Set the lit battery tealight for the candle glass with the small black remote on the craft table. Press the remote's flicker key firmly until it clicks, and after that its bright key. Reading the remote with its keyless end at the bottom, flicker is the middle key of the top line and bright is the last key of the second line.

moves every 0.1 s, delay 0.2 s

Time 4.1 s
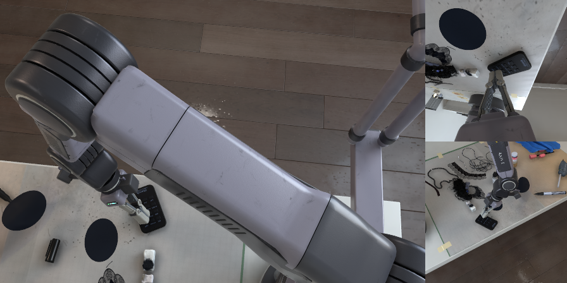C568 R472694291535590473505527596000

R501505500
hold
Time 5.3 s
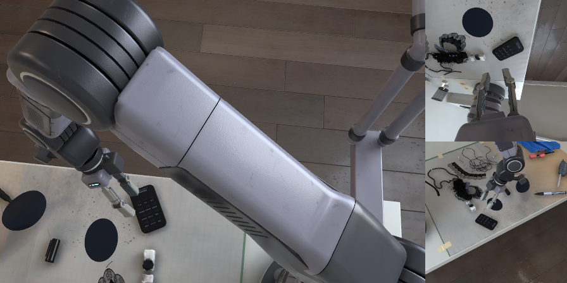C568 R467667294535590474505526596040

R494479505500500499540
R497489502500500500539
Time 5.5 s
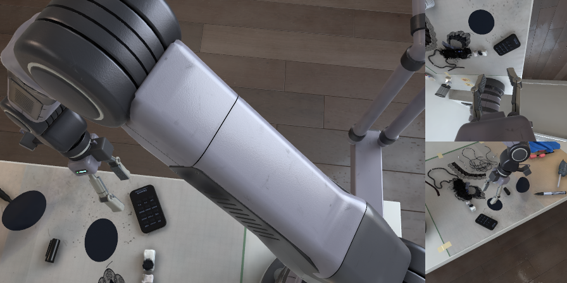C568 R465661296535590474505526596058

hold
R500500500
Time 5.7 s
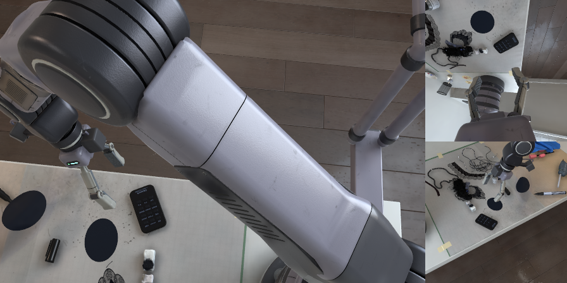C568 R465659296535590474505526596071

hold
hold
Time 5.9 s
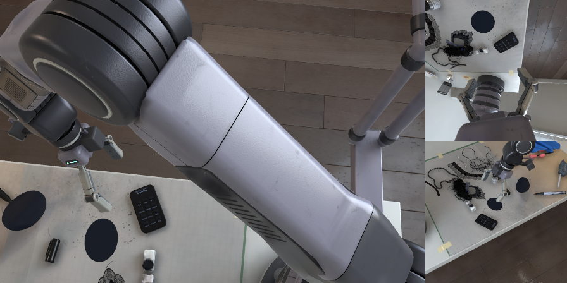C568 R465659296535590474505526596088

hold
hold
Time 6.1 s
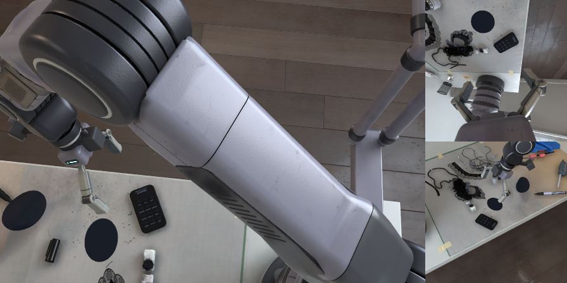C568 R465659296535590474505526596092

hold
hold
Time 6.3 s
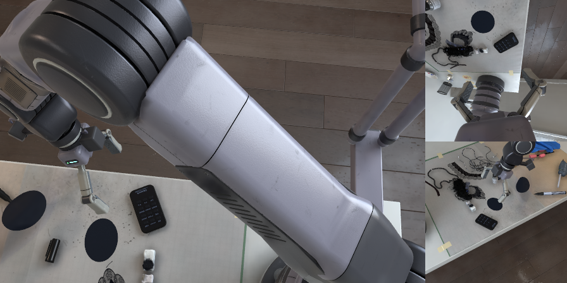C568 R465659296535590474505526596092

hold
hold
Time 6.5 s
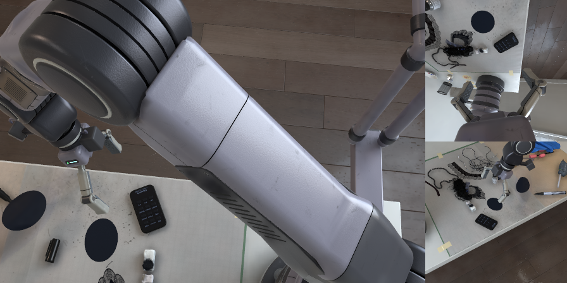C568 R465659296535590474505526596092

hold
hold
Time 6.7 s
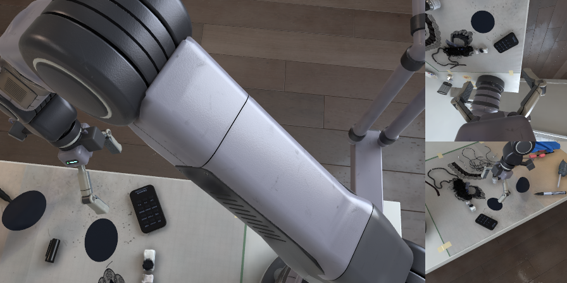C568 R465659296535590474505526596092

hold
hold
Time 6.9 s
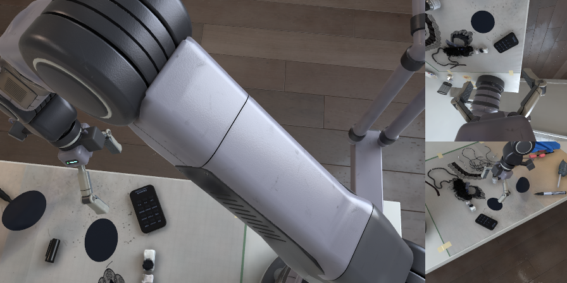C568 R465659296535590474505526596092

hold
hold
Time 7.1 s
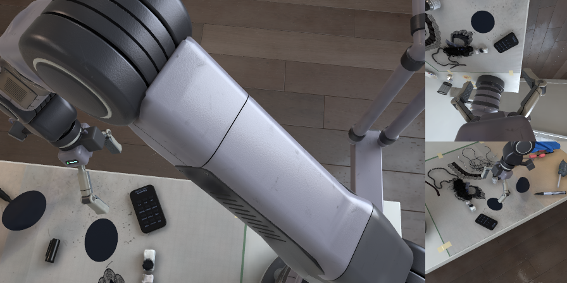C568 R465659296535590474505526596092

hold
hold
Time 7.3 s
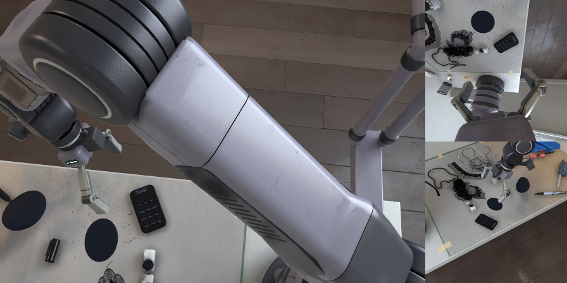C568 R465659296535590474505526596092

done
